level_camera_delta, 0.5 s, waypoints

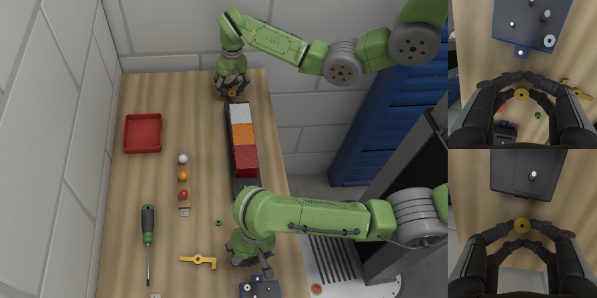R 34 856 813, 0 100 0, -96 0 -29, 21, tips 18 -18 146, 18 19 146, -18 6 142, -18 -6 142. L 74 845 268, 1 100 0, -96 1 -29, 0, tips 18 10 143, 18 -5 142, -18 -20 146, -18 17 146. Base. Camera 881, 1 83 56, 100 -2 0

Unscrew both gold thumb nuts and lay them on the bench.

R500510500500500500501t500499500i500501500m500501500r500499500 L501520500500500500516t500511502i500486503m500500499r500502499 B500500500
